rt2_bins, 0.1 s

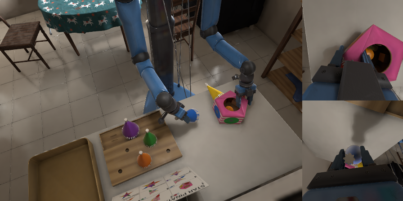R 471 -110 139, 13 43 -90, -88 -37 -30, 47. L 498 252 91, 40 -6 -91, -16 -99 0, 54. Base. Camera 900 -361 1094, -53 11 -84, 35 93 -10

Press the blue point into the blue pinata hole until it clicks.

0 124 135 122 139 134 118 133 129 128 128 128 128 125 136 128 128 128
